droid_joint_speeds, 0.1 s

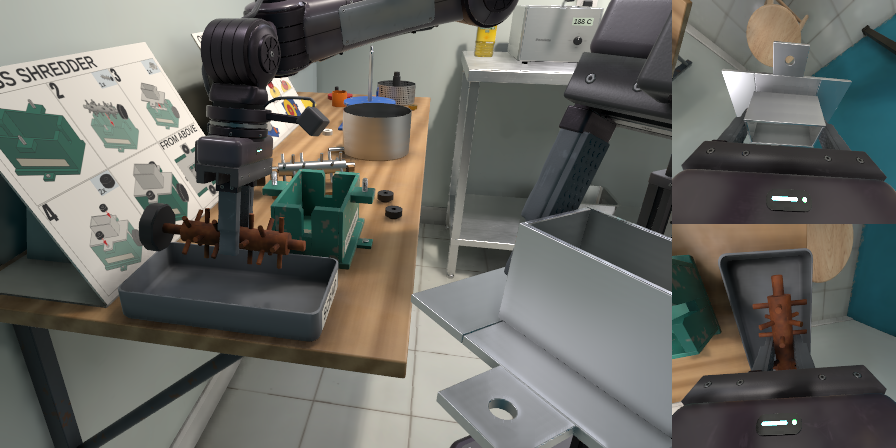R joints 12 4 -1 71 -41 -69 75, 523 -174 87, 15 15 -98, 57 80 21, 25. L joints -13 4 6 119 -36 -82 39, 449 233 233, 39 3 -92, -9 100 0, 86. Torso joints 946. Base. Camera 627 335 351, -38 -82 -43, -91 41 1

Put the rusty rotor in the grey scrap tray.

[0.09, 0.08, -0.21, -0.48, 0.30, 0.41, -0.17, 0.87, 0.00, 0.00, 0.01, 0.00, 0.00, 0.00, 0.00, 0.33, 0.000, 0.000, 0.000, 0.00]
